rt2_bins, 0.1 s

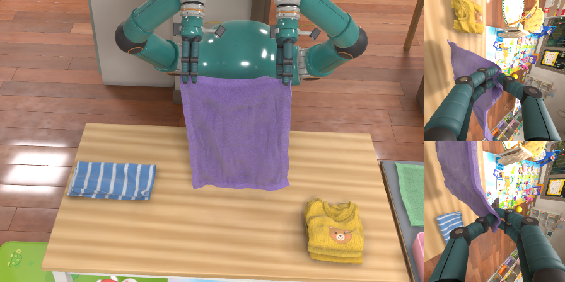R 570 -156 1200, 67 -1 -74, 74 0 67, 0, tips 0 -8 145, 12 7 146, -12 7 147. L 566 81 1200, 67 0 -74, 74 -1 67, 0, tips 0 12 146, 12 -2 147, -12 -4 146. Base. Camera 1653 -85 1993, -73 -1 -68, -3 100 2

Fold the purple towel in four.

0 127 128 123 129 130 128 255 128 128 128 128 128 128 128 128 128 127 128 122 129 130 128 255 128 128 128 128 128 128 128 128 128 128 128 128
